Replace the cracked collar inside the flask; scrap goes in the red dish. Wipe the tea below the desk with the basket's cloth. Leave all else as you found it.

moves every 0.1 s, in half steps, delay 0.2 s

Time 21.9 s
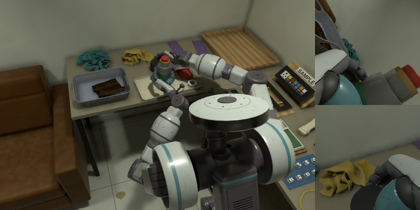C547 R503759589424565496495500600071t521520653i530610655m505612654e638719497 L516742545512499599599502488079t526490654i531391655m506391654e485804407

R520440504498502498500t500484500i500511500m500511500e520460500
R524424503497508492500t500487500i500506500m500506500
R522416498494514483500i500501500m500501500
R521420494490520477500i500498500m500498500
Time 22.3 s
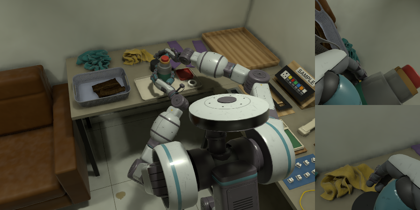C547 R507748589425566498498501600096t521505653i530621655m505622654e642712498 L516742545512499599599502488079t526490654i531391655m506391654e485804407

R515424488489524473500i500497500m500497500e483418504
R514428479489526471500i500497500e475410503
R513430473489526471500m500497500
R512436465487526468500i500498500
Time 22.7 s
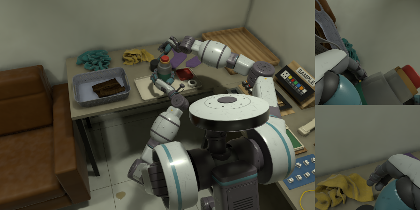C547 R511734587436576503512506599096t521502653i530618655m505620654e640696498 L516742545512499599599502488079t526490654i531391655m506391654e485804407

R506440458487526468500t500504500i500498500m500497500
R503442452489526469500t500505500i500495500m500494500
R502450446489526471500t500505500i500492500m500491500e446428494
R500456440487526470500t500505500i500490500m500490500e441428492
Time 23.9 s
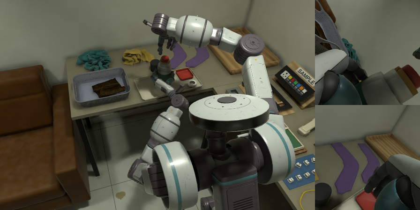C547 R516706552493600503568502574064t522517653i530601655m506602654e608660493 L516742545512499599599502488079t526490654i531391655m506391654e485804407

R498544502t500510500i500489500m500491500e496514504
R500526504t500511500i500489500m500490500 L500516504
Rt500510500i500489500m500490500
Rt500509500i500489500m500490500
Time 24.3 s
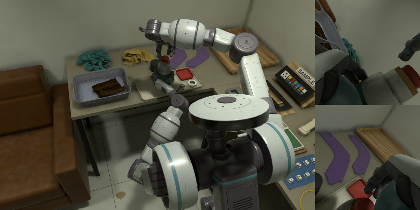C547 R516714549500600500572500570050t521523653i530592655m506595654e605661493 L516742545512499599599502488079t526490654i531391655m506391654e485804407

Rt500496500i500499500m500489500
Rt500500499i500497499m500497500
Rt501517497i500488497m500499499
Rt503534491i499479494m501495497
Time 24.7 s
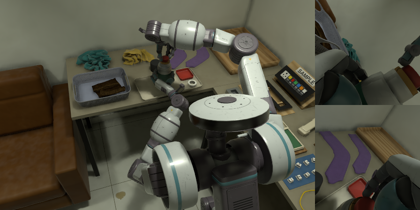C547 R517714549500600500572500570040t521525654i530586655m506584655e605661493 L516742545512499599599502488079t526490654i531391655m506391654e485804407

Rt503537489i499476493m501492497
Rt502529492i499480494m500493497
hold
Ri499479494
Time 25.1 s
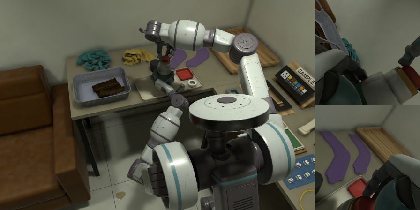C547 R516714549500600500571500570036t521529653i530585655m506585654e605661493 L516742545512499599599502488079t526490654i531391655m506391654e485804407

hold
hold
hold
R500504502500454500500t503529492
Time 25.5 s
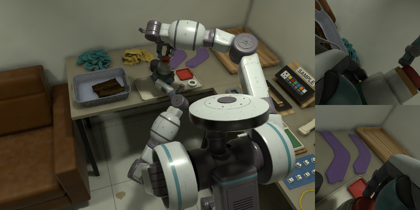C547 R516714549500600500571500570036t521529653i530585655m505585654e605661493 L516742545512499599599502488079t526490654i531391655m506391654e485804407

R498504502500408500500t503530491i500478493e598496502
R502504500500386500500t501532490i500476493m501492498
R500504500500386502500t500536488i500473491m501491497e618524503
R498502500500388502500t501539486i499471490m501490496
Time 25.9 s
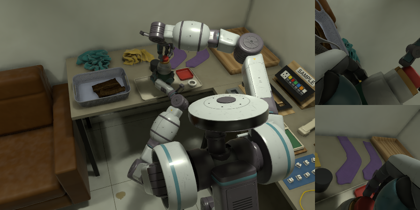C547 R516714549500600500528500596035t524529653i530585655m505584654e620661494 L516742545511499599599502489078t525490654i531391655m506391654e485804407

R500502500500392502500m501489496e597542500
R502502500500400502500
R500504500500410504500
R502504502500414504500e538554506
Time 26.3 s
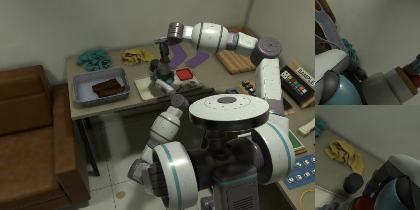C547 R516714548501600500460500592035t522530653i530585655m505585654e639669494 L516742545511499599599502489079t526490654i531391655m506391654e485804407

R502504502498416502500
R500504502498418502500
R500502502498418502500e476572520
R500502502500416500500e453596523
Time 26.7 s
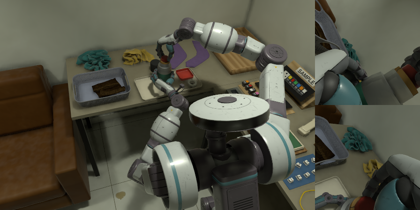C547 R516714548500600500411500545035t521530653i530585655m505585654e643680495 L516742545512499599599502488079t526490654i531391655m506391654e485804407

R500504504500414500500e425606524
R500504504498408500500
R500504502498402498500
R500504502498420498500
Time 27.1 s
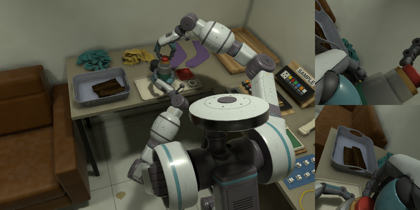C547 R517714548499600501400499492035t521530653i530585655m505585654e630698500 L516742545511499599599502489079t526490654i531391655m506391654e485804407

R498504502498460498500
hold
hold
hold
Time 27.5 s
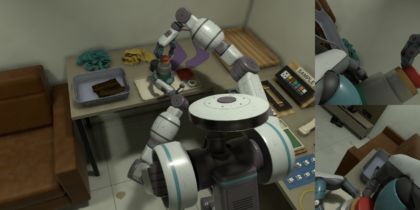C547 R517714548499600500414499450035t521530653i530585655m505585654e619698501 L516742545511499599599502489079t526490654i531391655m506391654e485804407

R498504502500498498500t502520495i499485496m501494498
R500504502500496500500t500501500i500500501m500499500
Rt500499500i500501500m500501500
R498506504
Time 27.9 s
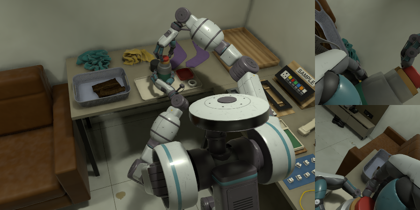C547 R517714548499600500414500449036t521529653i530585655m506585654e618698501 L516742545512499599599502489079t526490654i531391655m506391654e485804407

Ri500501500m500501500
R498504504500508498500t500500499i500501500m500501500
R498504504500544498500t500496500i500505500m500505500
R498502504500582500500t501493500i500509499m500509500e599468493
